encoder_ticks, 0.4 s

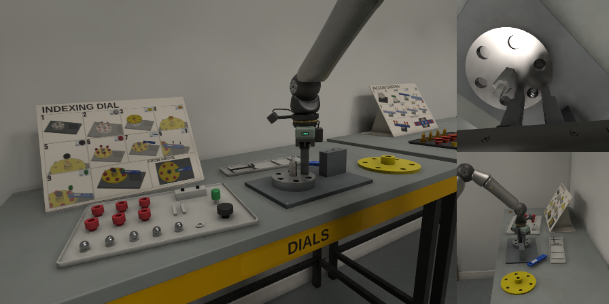R joints 65 33 -23 103 17 48 -54, 105 -510 49, 0 0 -100, -68 -74 0, 23. Torso joints 498. Camera 587 10 260, -42 -88 -22, -89 44 -6
2789,2425,1785,3215,2240,2593,1435,23,498

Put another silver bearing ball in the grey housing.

2764,2373,1767,3188,2211,2667,1469,23,498
